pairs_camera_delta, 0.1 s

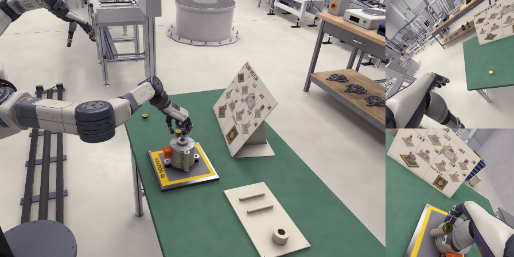R -58 11 1262, -5 83 56, 100 0 8, 30, tips 15 25 124, 24 70 125, 6 69 125, -10 41 60, -22 40 54. L -487 -381 1396, -4 83 56, -71 37 -60, 96, tips 15 12 123, 21 -106 124, 4 -106 125, -13 -107 122, -28 -104 102. Camera 1714, 4 -83 -56

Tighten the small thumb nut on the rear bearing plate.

R: position x=+1 y=+0 z=-1 rotation rx=+1.8 ry=-21.4 rz=-14.7 grip=+1 thumb thumb_x=+0 thumb_y=-1 thumb_z=+0 index index_x=+0 index_y=+0 index_z=+0 middle middle_x=+0 middle_y=+1 middle_z=+0 ring ring_x=+0 ring_y=+0 ring_z=+4 little little_x=+0 little_y=+0 little_z=+2 | L: position x=+0 y=+0 z=+0 rotation rx=+0.1 ry=-0.1 rz=+0.0
